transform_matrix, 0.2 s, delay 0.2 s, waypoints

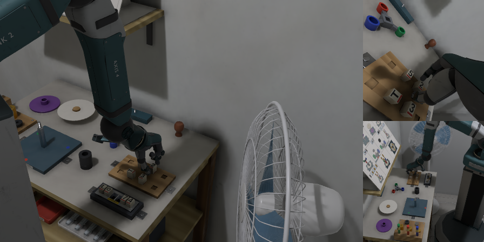R 147 -504 33, -15 -8 -99, 36 -93 2, 18, tips 16 23 125, 16 70 125, 6 43 74. Camera -525 -35 785, 62 -52 -59, -62 -79 4
matrix: 0.920 0.364 -0.148 0.147 0.355 -0.931 -0.082 -0.504 -0.167 0.023 -0.986 0.033; gripper: 0.018; thumb: 0.016 0.023 0.125; index: 0.016 0.070 0.125; middle: 0.006 0.043 0.074

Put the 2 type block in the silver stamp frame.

matrix: 0.920 0.365 -0.144 0.148 0.356 -0.931 -0.087 -0.504 -0.166 0.028 -0.986 0.033; gripper: 0.011; thumb: 0.015 0.028 0.125; index: 0.015 0.065 0.125
